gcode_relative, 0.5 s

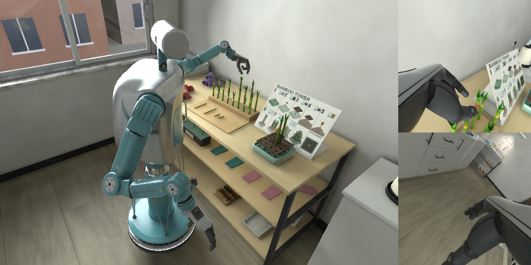R 323 -502 58, 0 -1 -100, 82 -58 0, 96, tips 15 -12 123, 21 106 124, 4 106 125. L 460 558 286, 25 -66 -70, -94 -34 -2, 12, tips 15 -27 124, 15 -66 125, 7 -43 74. Base. Camera 372 -1024 879, -10 81 -57, 99 14 2

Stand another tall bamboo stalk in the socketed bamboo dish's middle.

T2 G91 G1 X-24.4 Y52.0 Z-47.5 A-0.7 B0.3 C4.7 S12.3
